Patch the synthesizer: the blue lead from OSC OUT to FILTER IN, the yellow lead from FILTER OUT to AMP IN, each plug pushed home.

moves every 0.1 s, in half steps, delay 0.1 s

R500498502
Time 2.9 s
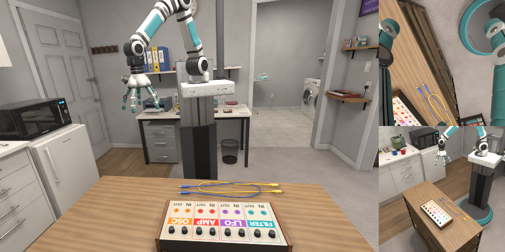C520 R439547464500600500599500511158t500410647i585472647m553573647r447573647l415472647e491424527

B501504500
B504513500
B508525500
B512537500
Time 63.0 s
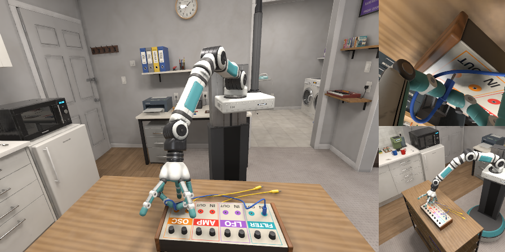C520 R479613365493587451593488465076t500493629i612464629m505514634r431595630l390464630e526500468

R504498512
R504500512
R504500512
R501500510
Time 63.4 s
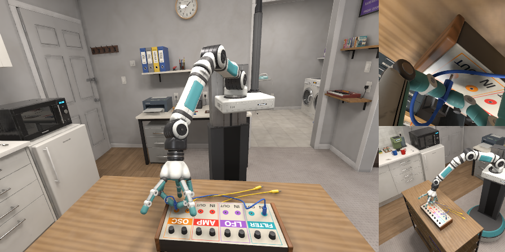C520 R479613367493587451593488465076t500493629i612464629m504515634r431595630l390464630e526498468

R501500508
hold
hold
R503502506
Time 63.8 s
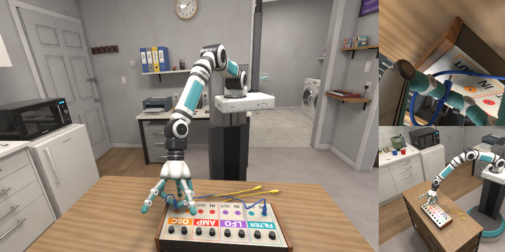C520 R479613367493587451593488465076t500494628i612464629m503515634r431595630l390464630e526498468

R503506506
R503510504
R503512504
hold
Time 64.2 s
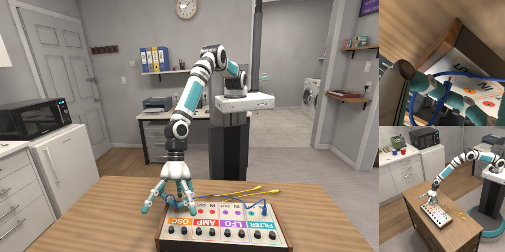C520 R479614367493587451593488465076t500494628i612464629m502515633r431595630l390464630e526499468

hold
hold
R503504504
R503506504
R503508506
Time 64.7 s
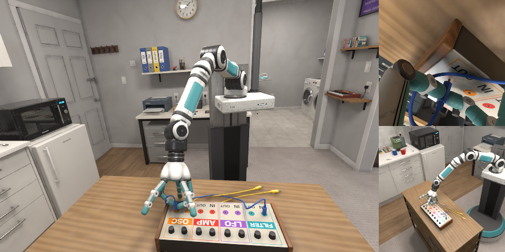C520 R479614367493587451593488465076t500494628i612464629m502515633r431595630l390464630e526499468

hold
hold
R503504504t500495502i501500500m505494500r514481515l497499499
R503502504504500499500t500470510r519474517
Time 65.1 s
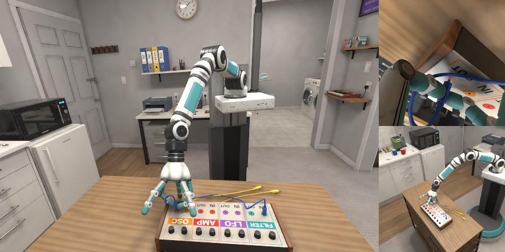C520 R479615367493587451593488465076t500494628i612464629m502515633r431595630l390464630e526499468

R504500503512496498500r519474514
R504494499520492499500m503496499r513482506
R502490500524492499500r509488501
R504492499526492499500r507490500
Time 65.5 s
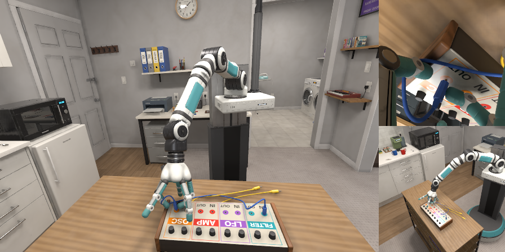C520 R480615368495592461594491467068t500466637i613463629m507510633r453565647l387463629e526503466

R504494499526492499500t500498501r507491500
R504492501524492499500t500498502r506491500
R502494502516496500500t500498502r507491500
R502496502r507491500
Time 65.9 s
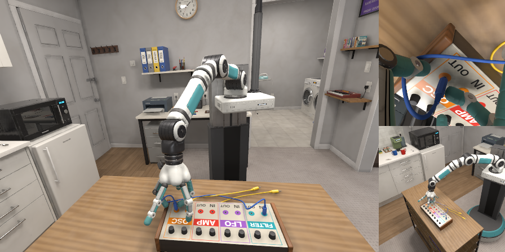C520 R481614368498597477596495471061t500464638i613463629m507510633r460555647l387463629e527510463

Rr507491500
Rr507491500
Rr507490500
Rr507490499
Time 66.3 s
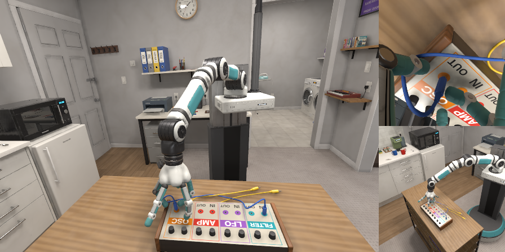C520 R481614368497598480596496471053t500463639i613463629m507510633r468544647l387463629e527511463

Rr507490495
Rr507490491
Rr506491488
Rr506492491
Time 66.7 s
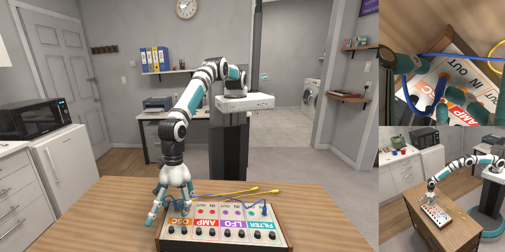C520 R481614368498598480596496471043t500463639i613463629m507510633r477532642l387463629e527511463

Rr506492495
Rr506492498
Rr504495499
Rr503495500
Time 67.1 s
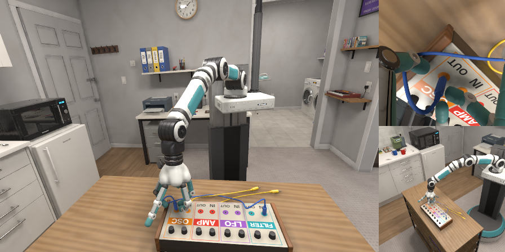C520 R481614368497598480596496471033t500463639i613463629m507510633r485521633l387463629e527511463

Rt500507496i499500501m497497497r502497498
Rt500519485i497501503m493490491r506491493l503501502
Rt500506494i500499500m505507500r501499500l500500499
Rt500503498i501500499
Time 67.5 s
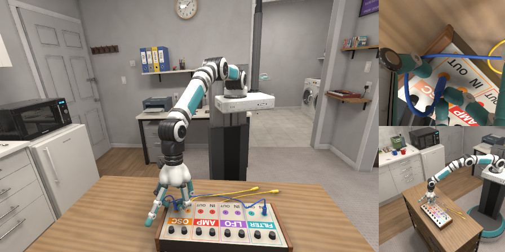C520 R481614368498598480596496471022t500471634i612464630m505507630r488516631l388464630e527511463

Rt500501503m507510503
Rt500505502i501500499
Rt500504500m500500501r500499500
Rt500508495i499500500m494492495r505493495l498499498
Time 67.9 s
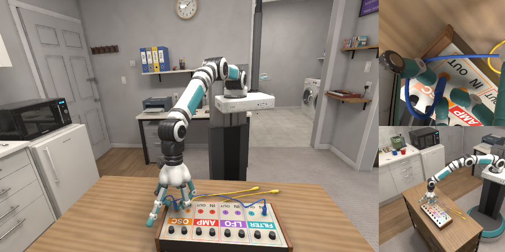C520 R481614368498598480596496471026t500477633i611464631m511516632r488516632l391465633e527511463

Rt500502500i502499498m501500500r500500501
Ri504499497r499502501
Ri504499496
Rl496499496
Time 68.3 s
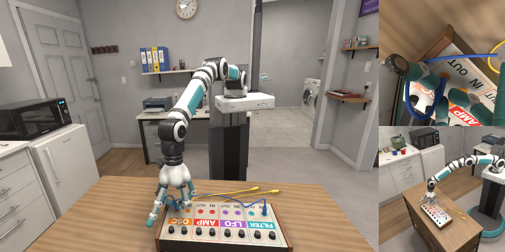C520 R481614368498598480596496471020t500481632i611464631m510514631r489515632l392465633e527511463

hold
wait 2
Rt500502500m499499500r501498500
R500498502t500505500m497497500r503496500
R500498502498498500500t500505500
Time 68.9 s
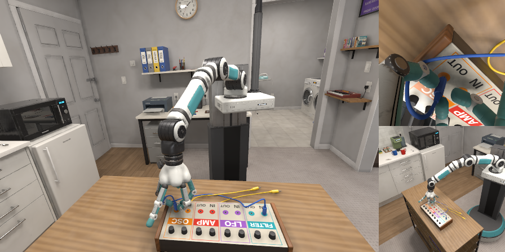C520 R481614368498598480596496471020t500482633i613464629m511515632r489515633l392465633e527511463

R500498502t500505500m497496500r503496500
R500496502500500500500t500505500m497496500r503496500
Rt500505500m497496500r503496500
Rt500499500m497496500r503496500
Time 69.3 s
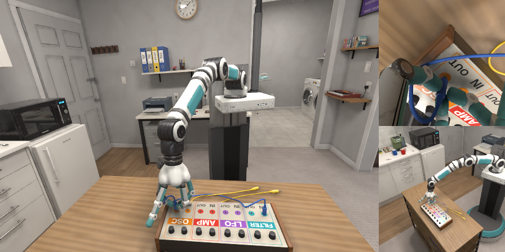C520 R480614368498598479596496472010t500488633i613464629m508511633r492511633l392465633e527511463

Rt500500499m499500500r500499499
Rt500510493i497501503m495494494r505493493l497499497
Rt500518486i495501505m491488488r509488487l500500499
Rt500522480i494502505m489484483r512484482l503501502
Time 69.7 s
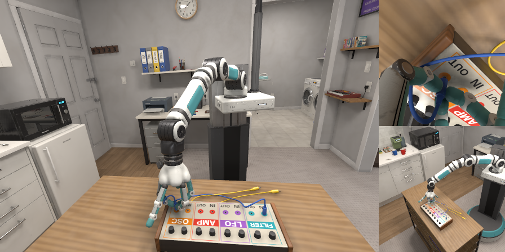C520 R480614368498598479596496472007t500489632i612464630m507510632r493510632l392465634e527511463

Ri494502505l504501503
Rt500519483i494502505m490485485r511485485l504501503
Rt500521480i494502505m489484483r512484483
Ri494502504
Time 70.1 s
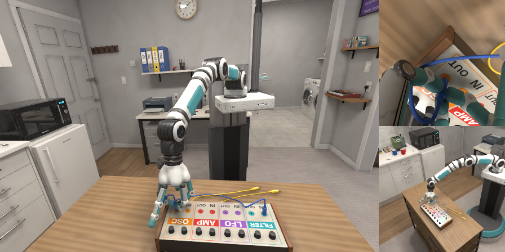C520 R480614368498598479596496472006t500489633i605466636m507510632r493509632l400467640e527511463

Ri494502504l499500500
R502502500i495502503
R502506500i494502504
R504510499i494502503l501500500
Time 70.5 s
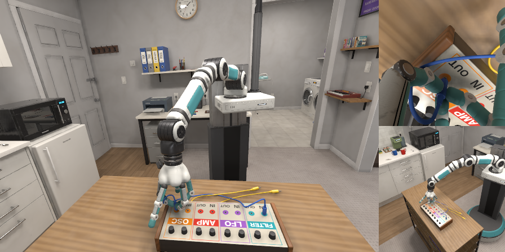C520 R480614368498598479596496472007t500489632i597469641m507510632r493509632l400468640e527512463

R504514499l503501502
R502518500
R502522500i496501502l504501502
R504524501l502501501
